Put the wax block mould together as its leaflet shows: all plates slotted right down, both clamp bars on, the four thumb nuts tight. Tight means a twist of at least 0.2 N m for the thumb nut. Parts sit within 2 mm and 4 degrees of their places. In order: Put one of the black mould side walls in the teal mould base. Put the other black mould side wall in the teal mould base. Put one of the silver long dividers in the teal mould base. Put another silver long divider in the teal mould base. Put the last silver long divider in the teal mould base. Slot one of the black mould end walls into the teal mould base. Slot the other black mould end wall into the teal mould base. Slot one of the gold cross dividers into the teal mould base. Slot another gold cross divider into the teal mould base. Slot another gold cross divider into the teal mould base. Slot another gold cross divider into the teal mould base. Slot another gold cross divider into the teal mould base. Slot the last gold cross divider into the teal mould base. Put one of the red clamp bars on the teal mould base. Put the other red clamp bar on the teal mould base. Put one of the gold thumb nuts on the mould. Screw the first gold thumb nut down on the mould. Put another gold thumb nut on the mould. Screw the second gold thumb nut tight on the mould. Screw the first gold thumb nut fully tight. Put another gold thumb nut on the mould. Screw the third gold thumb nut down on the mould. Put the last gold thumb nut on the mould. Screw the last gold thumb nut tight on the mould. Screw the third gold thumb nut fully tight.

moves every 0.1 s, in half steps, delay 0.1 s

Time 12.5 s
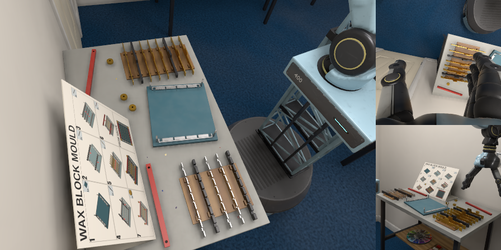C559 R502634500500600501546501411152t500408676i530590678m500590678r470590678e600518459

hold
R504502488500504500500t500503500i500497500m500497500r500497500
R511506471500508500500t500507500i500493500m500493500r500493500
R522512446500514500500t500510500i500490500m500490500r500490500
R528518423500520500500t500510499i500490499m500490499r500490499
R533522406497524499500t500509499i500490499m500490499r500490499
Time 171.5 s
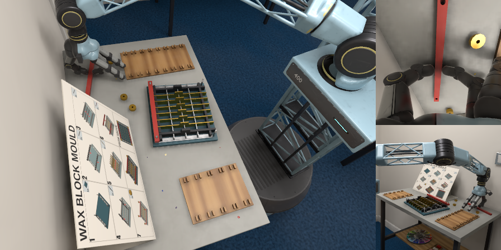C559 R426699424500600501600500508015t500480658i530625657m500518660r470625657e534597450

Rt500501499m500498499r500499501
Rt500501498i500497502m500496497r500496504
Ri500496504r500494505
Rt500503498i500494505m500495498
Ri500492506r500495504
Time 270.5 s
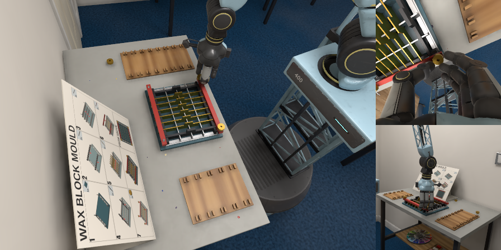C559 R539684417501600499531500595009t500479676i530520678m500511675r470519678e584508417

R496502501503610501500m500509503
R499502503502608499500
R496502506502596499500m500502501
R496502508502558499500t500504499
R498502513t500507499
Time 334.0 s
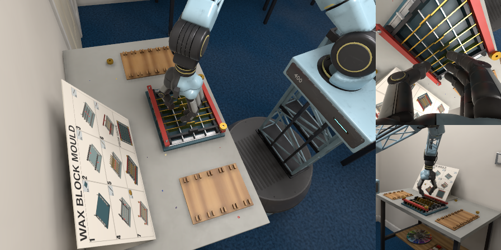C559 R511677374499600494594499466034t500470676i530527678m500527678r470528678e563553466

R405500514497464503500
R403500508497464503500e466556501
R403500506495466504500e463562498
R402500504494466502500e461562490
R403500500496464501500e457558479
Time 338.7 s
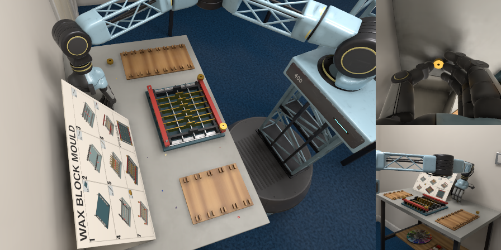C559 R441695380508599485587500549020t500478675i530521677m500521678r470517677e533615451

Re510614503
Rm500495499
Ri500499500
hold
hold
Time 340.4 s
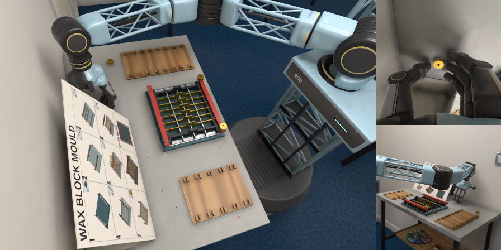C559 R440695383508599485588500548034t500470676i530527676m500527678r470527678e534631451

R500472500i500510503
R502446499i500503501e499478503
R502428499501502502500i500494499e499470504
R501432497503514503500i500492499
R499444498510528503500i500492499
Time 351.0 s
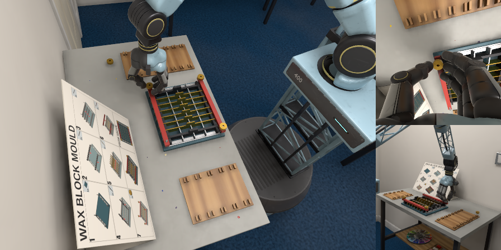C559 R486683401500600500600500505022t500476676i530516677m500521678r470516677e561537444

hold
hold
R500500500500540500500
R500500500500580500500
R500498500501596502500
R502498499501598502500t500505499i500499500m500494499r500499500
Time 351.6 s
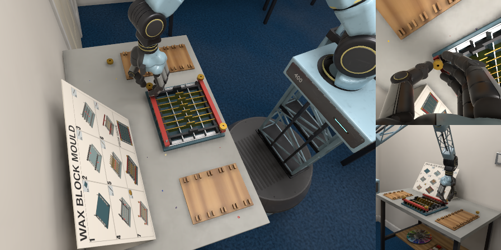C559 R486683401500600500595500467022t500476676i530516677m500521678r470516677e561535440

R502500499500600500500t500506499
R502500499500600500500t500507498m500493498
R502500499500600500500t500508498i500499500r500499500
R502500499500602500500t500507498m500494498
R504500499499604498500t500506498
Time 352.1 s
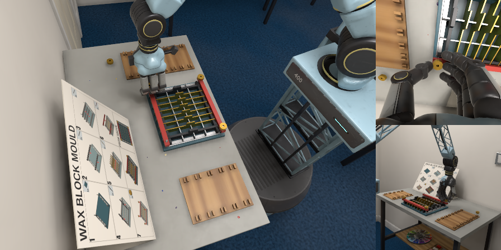C559 R486683402499600500530500405022t500475676i530515677m500520678r470515677e561528426

R504500499499604498500i500501500m500495498r500501500
R504500499500604500500t500505498
R503500497502604499500t500504499
R503500497500604500500t500504499
R501500497500604500500t500505499
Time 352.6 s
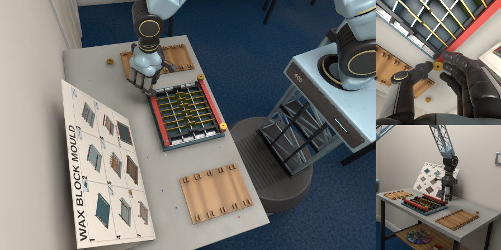C559 R486683402499600500438500422022t500476676i530516677m500520678r470515677e560525412

R501500497500604500500t500506498m500494499r500499500
R501500497500606500500
R501500497500608500500
R501500497500608500500t500504499m500494498
R501500496500608500500m500494498r500501500
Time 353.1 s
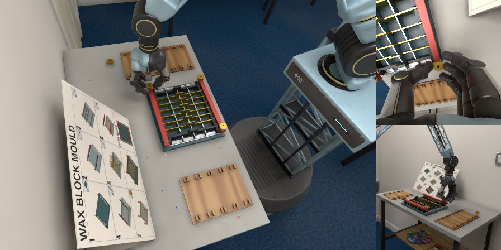C559 R486683402499600500400499509021t500476676i530516677m500521679r470514677e560524398

R501500497500606500500
R501500497500606500500t500503499
R501500497499604498500m500494498e496508453
R501500497499604498500
R501502497500604500500
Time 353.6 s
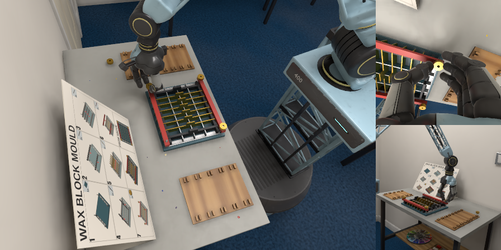C559 R486682402500600500453500588022t500477676i530516677m500522679r470515677e559525384

R501502497502604499500m500493498
R501500497502604499500m500494498
R501500497500604500500
R501500497500602500500m500493498
R502502499500600500500m500492498
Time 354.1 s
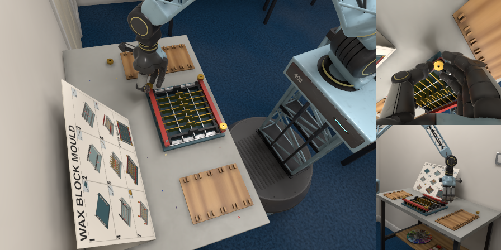C559 R486682402500600500547500588022t500477676i530516677m500522679r470515677e558528370

R501502497500584500500
R501500497500546500500
Rm500494498
hold
hold
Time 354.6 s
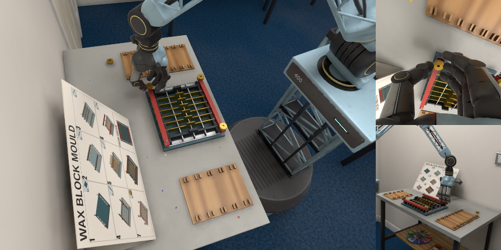C559 R486683402499600500583500556022t500477676i530516677m500522679r470515677e558531362

Rt500502500m500496499
Rt500501500m500499500
Rt500499500m500501500
R501502497500492500500i500501500r500501500
R502504499500458500500t500498500i500502500m500501500r500502500
R501504502500420500500t500498500i500503500r500503500
R499500503500402500500t500495500i500505500m500504500r500505500
R500498500500398500500t500494500i500509500m500505499r500510500
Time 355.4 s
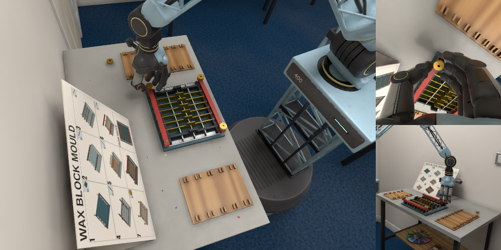C559 R486683402500600500562500578025t500475676i530518677m500524679r470517677e558530366

R499500498500396500500t500496500i500508501
R500500500500396500500m500502499r500506501
R500500500500396500500
R500498500500396500500
R500498500500396500500i500501500m500499500
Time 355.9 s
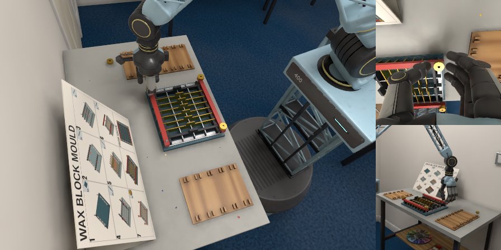C559 R486683402500600501471499596035t500470676i530527678m500528678r470527678e558526379

R500500500499396498500
R500500500499396498500e502496561
R500500500500398500500
R501498502498398501500
R501500497497396499500
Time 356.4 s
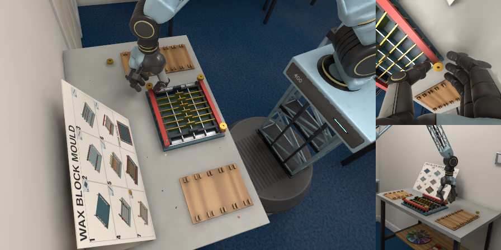C559 R486683402500600501404499530034t500470676i530527678m500527678r470527678e559524394

R500500500499396498500
R500500500500396500500
R500500500500396500500
R500500500500398500500
R500500500500398500500
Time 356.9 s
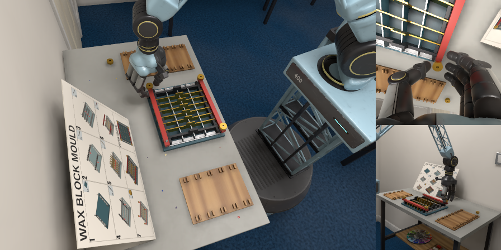C559 R486683401500600501422500437034t500470676i530527678m500527678r470527678e560525407

R502500499499396498500
R502500499499396498500
R500500500498398501500
R500500500498396501500
R500500500500396500500
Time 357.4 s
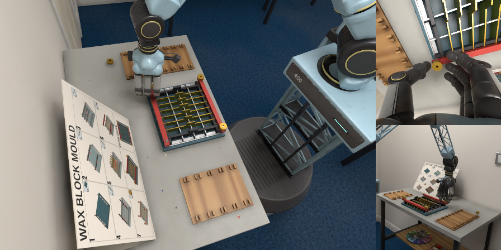C559 R486683401500600501508501400034t500470676i530527678m500527678r470527678e560527421

R500500500500398500500
R502500499500404500500
R503500501500436500500
R500500500500474500500
hold
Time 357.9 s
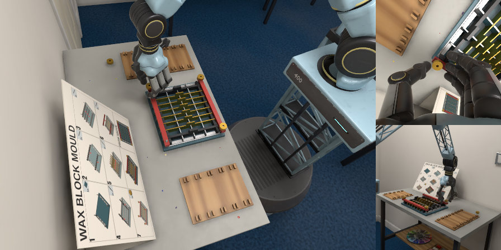C559 R486683402500600501580501440034t500470676i530527678m500527678r470527678e561531433

hold
R498502501t500501500i500499500m500499500r500499500
R497502499t500505500i500495500m500496500r500495500
R497502499m500495500r500495500
Rt500505500i500495500m500495500r500495500
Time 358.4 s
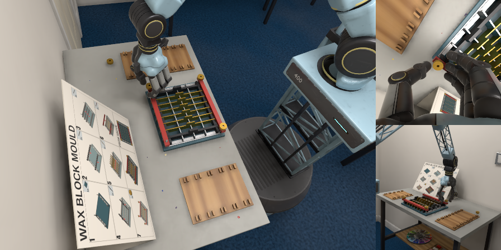C559 R486683402499600501581501442032t500471676i530526678m500526678r470526678e561532433

Rt500505500i500495500m500495500r500496500
Rt500504499i500498500m500499500
Rt500508497i500497499m500497499r500496499
R502500499500506500500t500512495i500496498m500495498r500495498
R502500499500542500500t500510496r500497498
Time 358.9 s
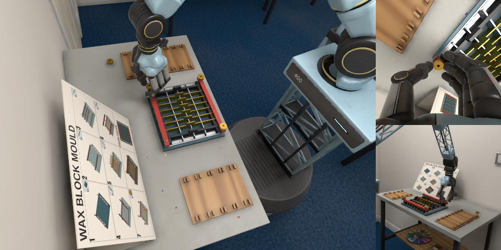C559 R486683402499600501581501442023t500476676i530520678m500522678r470520678e561532433

R502500499500580500500i500497499m500494498r500497499e498486469
R502498499500598500500
R502498499500602500500t500510497
R503498497500604500500i500499500
R503498497500604500500t500509497
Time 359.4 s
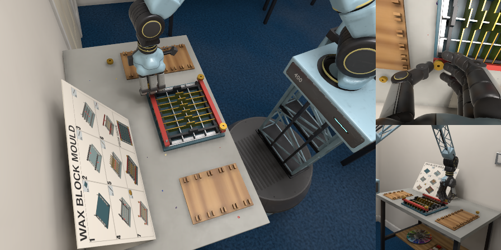C559 R485684402500600500527501404021t500477675i530516676m500521678r470515676e560529425

R503500497500606500500t500509497
R502500495500606500500
R501500496500608500500t500508498i500501501m500495499r500501501
R500498494500608500500m500496499
R500498494500606500500t500507498i500501500r500501500
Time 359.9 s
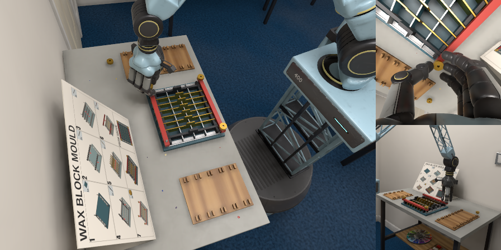C559 R486684402500600500436500424021t500477675i530516677m500521678r470515677e559526411

R500500494500606500500
R498500494500606500500t500506498i500501500m500497499r500501500
R499500496500606500500
R497500497500608500500
R497500497500608500500
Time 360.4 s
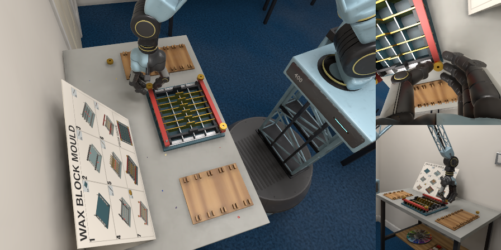C559 R486684402500600500401500511021t500477676i530517677m500521678r470517677e559525397

R497500499502606499500
R497500499503606501500
R497500499501606502500t500507498m500496499
R498500501501606502500t500506498
R498500501500608500500m500494499
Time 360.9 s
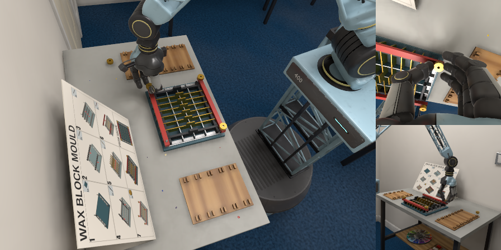C559 R486684402500600500454500589021t500478675i530517677m500522678r470517677e558526383

R498500501500608500500
R500500500500606500500t500505499
R500500500502604499500
R500500500502602499500t500504499e498518450
R500502500500600500500m500495498
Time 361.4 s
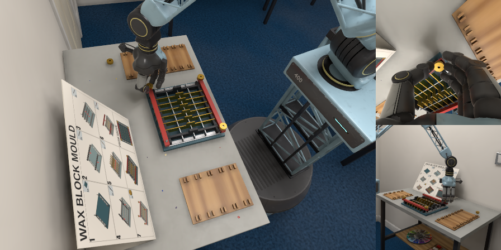C559 R486684402500600500549500587021t500478676i530517677m500522678r470517677e557530368

R500500500500600500500t500503499
R501500497500600500500t500502499
R501500497500598500500
R500500500500590500500m500495499
R499502498500556500500t500503499m500494498
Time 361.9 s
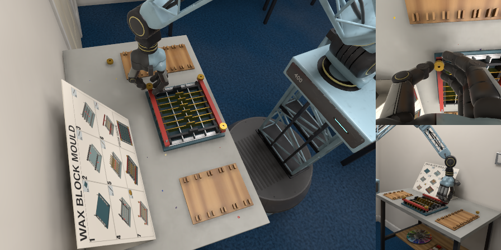C559 R486684402500600500599500512022t500478676i530517677m500523678r470517677e557535355

R499500498t500504499
hold
hold
Rt500503499m500495499
R500500500500500500500t500501500m500498500
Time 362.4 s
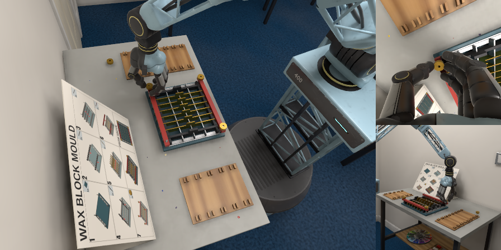C559 R486684402500600500599500487022t500478676i530517677m500523678r470517677e556538352

Rt500499500m500501500
R500500500500494500500i500501500r500501500
R500500500500460500500t500499500i500502500m500501500r500502500
R500498500500422500500t500498500i500502500m500501500r500502500
R501498502500406500500t500496500i500504500m500503500r500504500
R500498500500402500500t500494500i500507501m500506500r500508501
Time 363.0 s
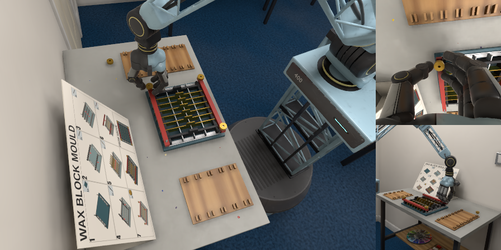C559 R486684402500600500597500525026t500476676i530519677m500525678r470519677e557535356

R500500500500402500500i500507501
R500498500500400500500m500502500r500506501
R500498500500400500500i500503501m500499500
R500498500500400500500i500502500m500498500
R500500500500398500500
